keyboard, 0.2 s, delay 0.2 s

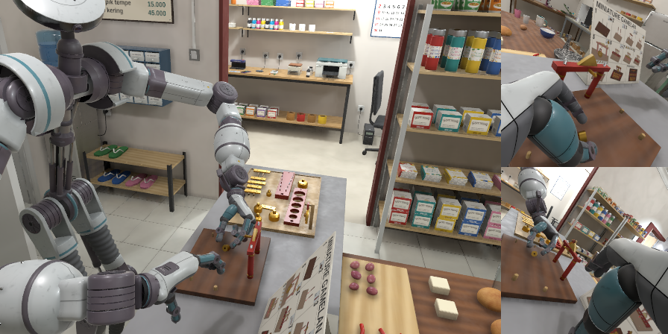R -107 626 670, 33 87 36, 58 -49 66, 119, tips 21 -14 152, 30 130 154, 6 130 154. L -49 706 985, -45 58 -68, -83 0 55, 20, tips 22 -30 153, 23 -86 154, 8 -54 93. Base. Camera 1620, 1 41 91, 100 -4 0

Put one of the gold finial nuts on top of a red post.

L> f9 k1 x1
